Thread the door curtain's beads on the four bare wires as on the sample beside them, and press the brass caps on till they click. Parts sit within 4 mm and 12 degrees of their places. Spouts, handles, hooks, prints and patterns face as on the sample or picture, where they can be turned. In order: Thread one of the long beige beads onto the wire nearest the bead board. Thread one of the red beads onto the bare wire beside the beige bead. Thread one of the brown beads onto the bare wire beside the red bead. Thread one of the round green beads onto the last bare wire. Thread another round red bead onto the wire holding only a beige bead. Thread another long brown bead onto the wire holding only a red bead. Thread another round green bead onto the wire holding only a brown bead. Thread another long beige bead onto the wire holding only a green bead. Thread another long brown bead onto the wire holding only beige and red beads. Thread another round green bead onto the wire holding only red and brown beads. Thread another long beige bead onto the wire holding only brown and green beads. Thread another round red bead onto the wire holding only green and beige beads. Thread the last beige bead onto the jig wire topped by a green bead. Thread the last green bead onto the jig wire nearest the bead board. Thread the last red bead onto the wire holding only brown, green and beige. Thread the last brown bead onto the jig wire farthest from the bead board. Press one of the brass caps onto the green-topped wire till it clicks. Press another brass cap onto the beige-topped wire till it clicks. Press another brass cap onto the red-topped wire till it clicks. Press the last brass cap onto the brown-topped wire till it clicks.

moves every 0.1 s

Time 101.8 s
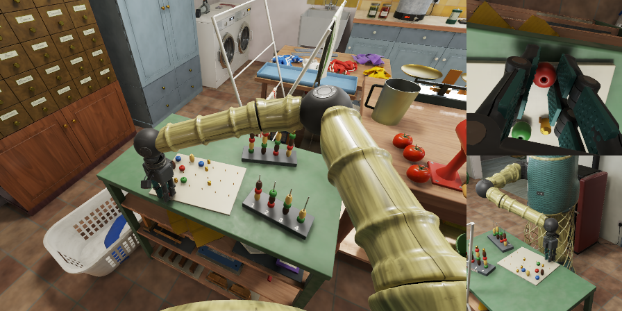C543 R439661378500600500416500555020e553569365 E500543

R501491500
R505481499
R519474496
R533472492
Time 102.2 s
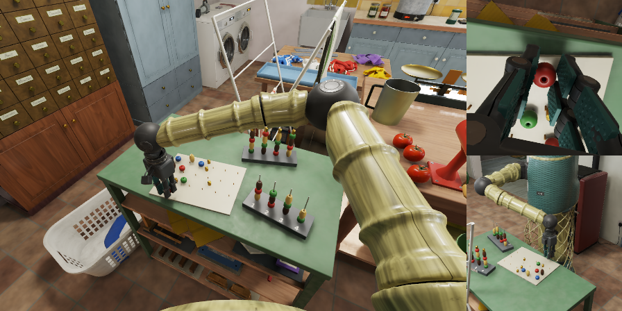C543 R442654377500600500416500555020e558564364 E500543

R544472491
R548474490e550485493
R549477489
R551479488
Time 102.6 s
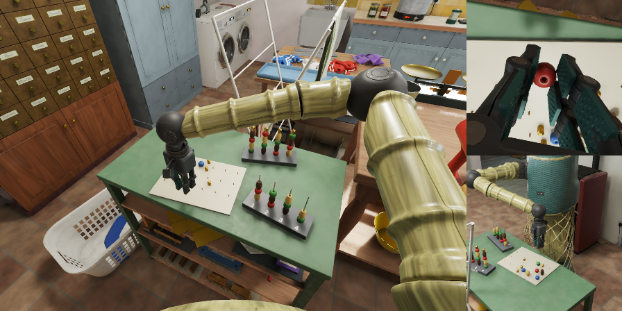C543 R462643373500600501416499555020e578557361 E500543

R552480488
R552481488
R552482488
R552483489e551493478
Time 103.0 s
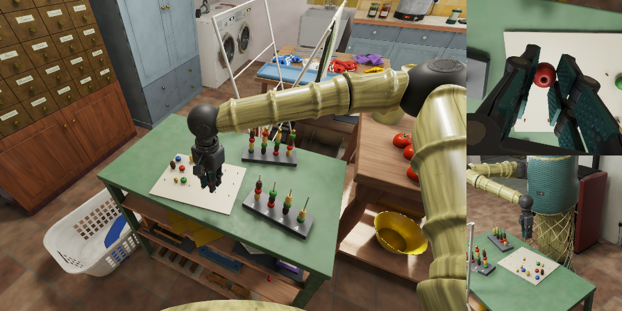C543 R485635368500600501416499555020e601550354 E500543

R553484489e553496475
R553485488
R553486488
R553488488
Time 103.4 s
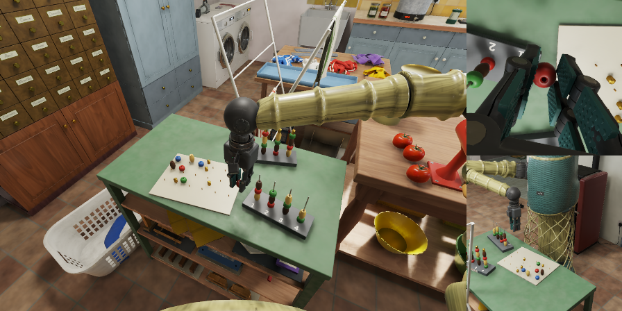C543 R508628363500600501416499555020e624548341 E500543

R554489488e551501463
R554490488e550506461
R555492489
R554494489
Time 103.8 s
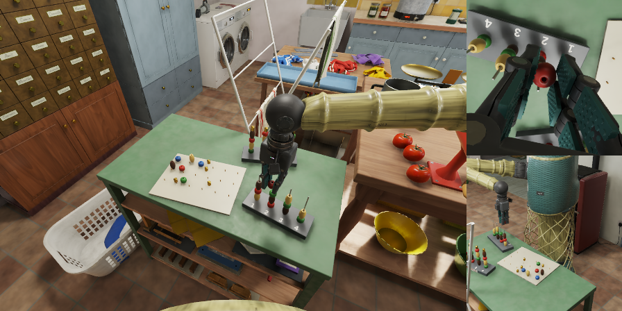C543 R531624358499600501416499555020e645549324 E500543

R553497488
R550499489
R540501491
R528502494
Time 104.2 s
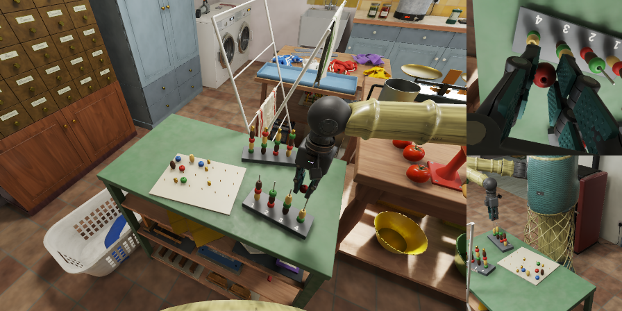C542 R552623353499600500416499555020e661552305 E500543

R514502498
R503501499500500500500
R499500500
hold
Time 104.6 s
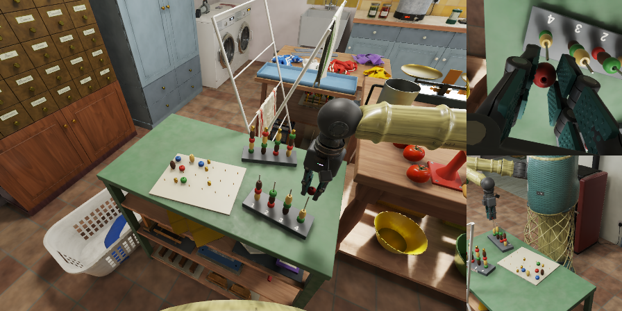C543 R556624352500600500416500555020e664553301 E500543

Re500505501
R497501496
R495502493
R496504494
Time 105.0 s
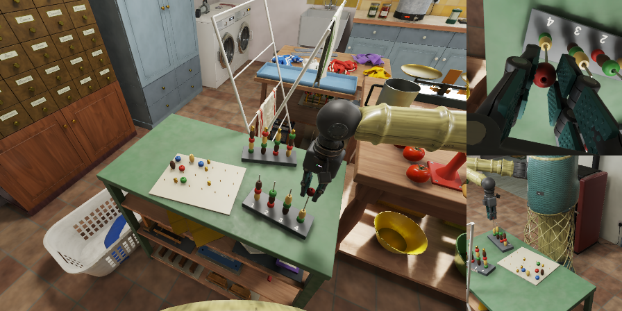C543 R555624351500600500416500555020e664554302 E500543

R497506497
R499508500
R500511500
R500520500
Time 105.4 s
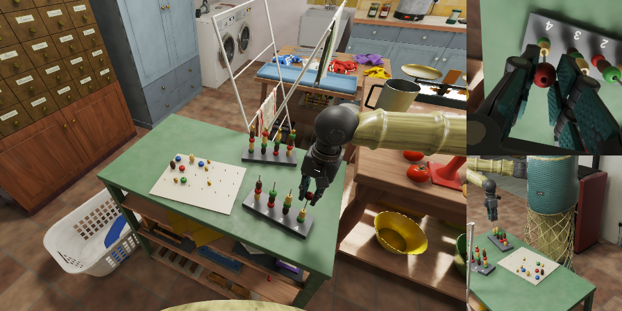C543 R554628350500600500416500555020e664556303 E500543

R500529500
R500532500
R499528500
R499519500
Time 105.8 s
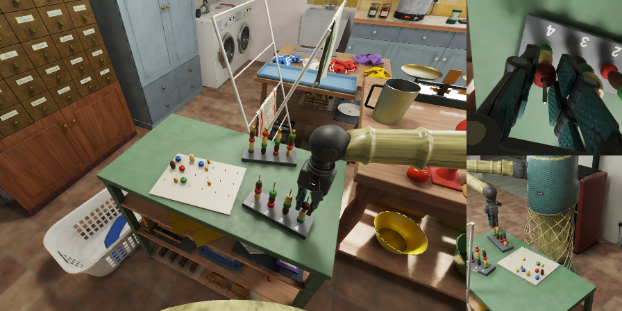C543 R554640350500600500416500555020e663560305 E500543

R500509500500500500513
hold
R500501500
hold
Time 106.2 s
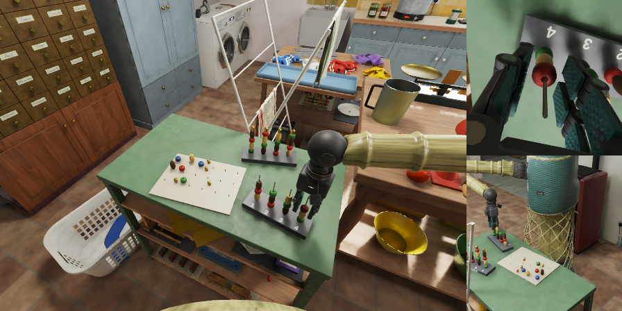C543 R554643350500600500416500555034e663561305 E500543

hold
hold
R499490500
R499479500e501495497
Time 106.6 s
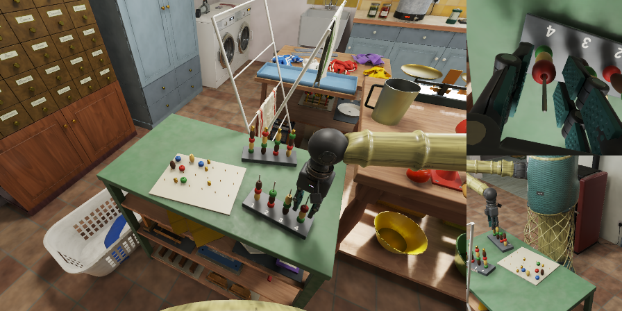C543 R554640350500600500416500555034e663560305 E500543

R500467499
R499459500500500500496
R496462502
R491471506
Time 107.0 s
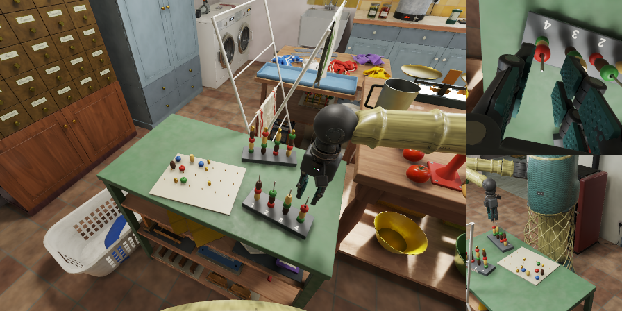C542 R553624351499600500416499555030e663554303 E500543

R480482515
R468489524e471489536
R460494530e465491542
R457498531e463493542
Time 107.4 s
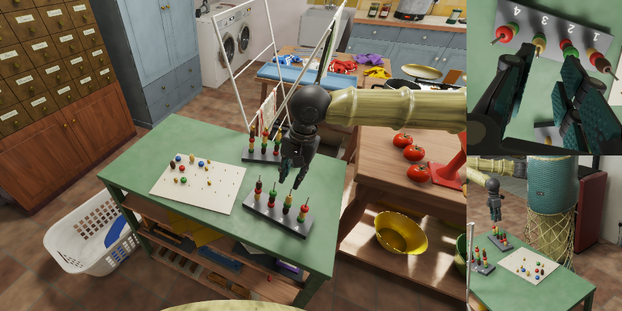C543 R539620361500600500416500555030e653549316 E500543

R458500531
R458502531
R458503531501500500500
R457505531
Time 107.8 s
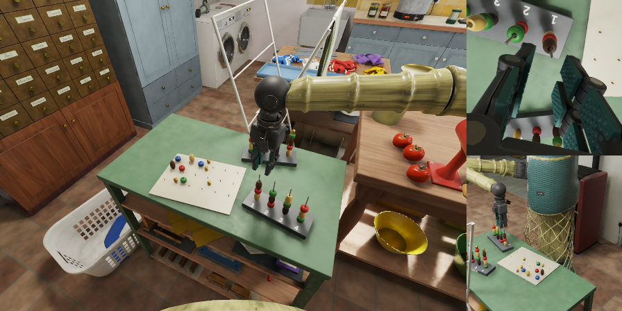C543 R521621375500600500416500555030e635546333 E500543

R458506531
R458507531e459505529
R458508532e458506527
R459510531e457507525
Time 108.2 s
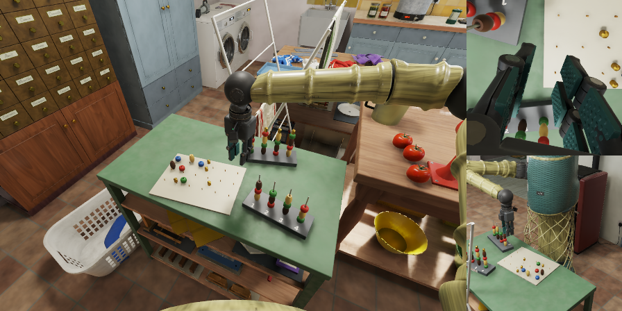C543 R503624389500600499416501555030e616547346 E500543

R459510531e457508523
R459511531
R459513531
R459514530
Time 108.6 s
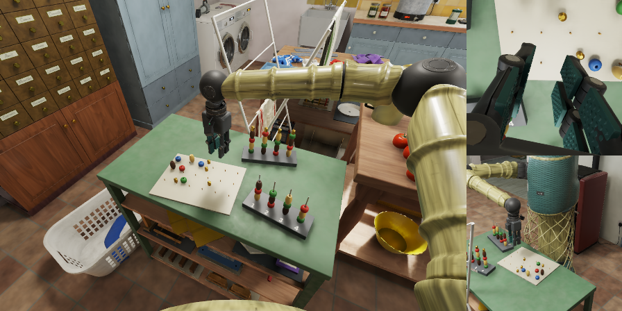C543 R485629402500600499416501555030e596551356 E500543

R460516530
R461518530
R462521530
R463524528
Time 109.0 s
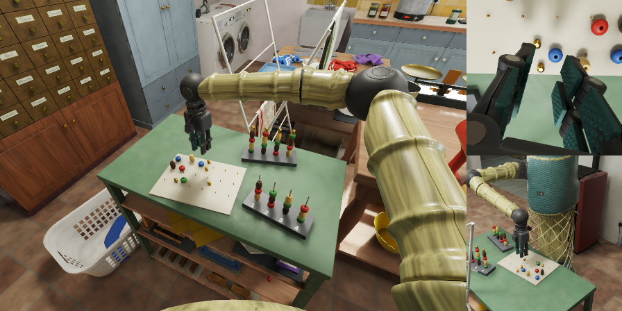C543 R468637415500600499416501555029e576557362 E500543

R466528526
R471530523
R480526516
R489520509
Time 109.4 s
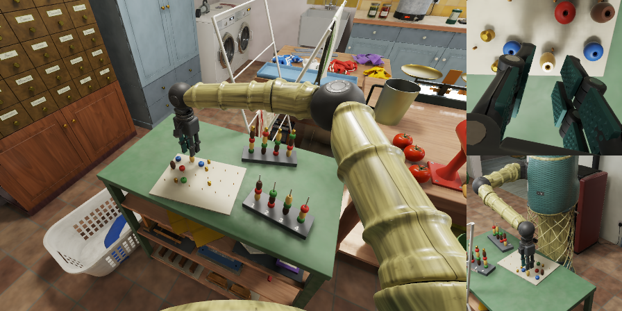C543 R457649423500600499416501555030e559566364 E500543

R497511504
hold
R501500501
R500500500
R500501500
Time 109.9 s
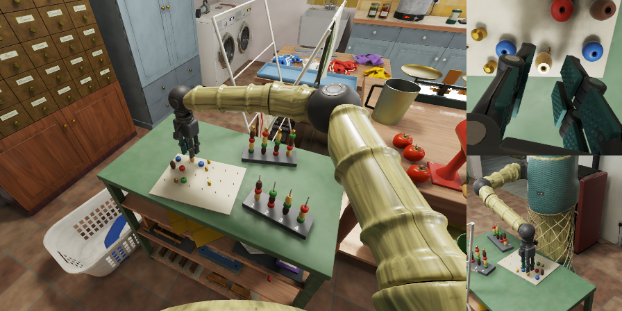C543 R456651424500600500416500555030e557568365 E500543

R500509500
R500517500
R500519500
R500516500
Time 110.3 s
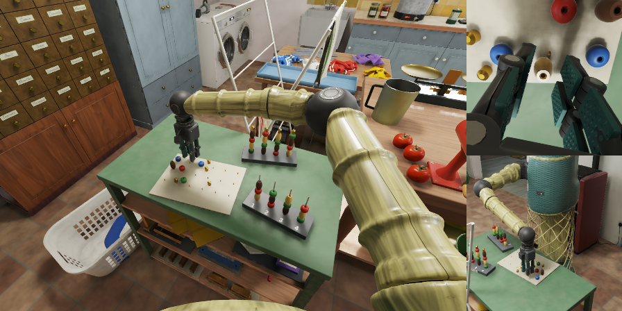C543 R456656424500600500416500555030e557571365 E500543

R500510499
R500504500
R500501500
hold
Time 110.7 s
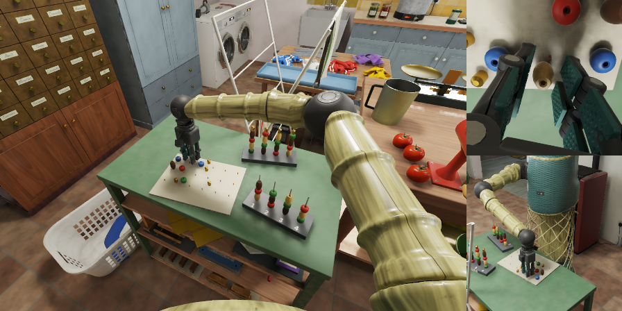C543 R456659424500600500416500555030e556572365 E500543

R500500500500500500484
hold
hold
hold
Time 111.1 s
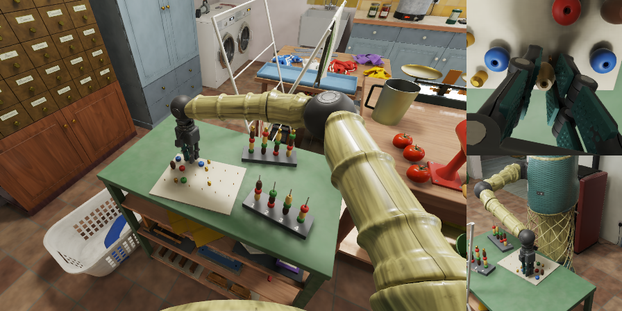C543 R456659424500600500416500555016e556572365 E500543

hold
hold
R501491499
R504482497
R514476491
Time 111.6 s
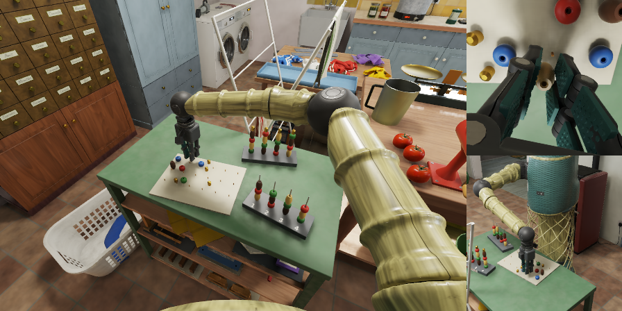C543 R457654423500600500416500555016e558570365 E500543

R525474485
R533474480
R537475477e545484493
R539477475
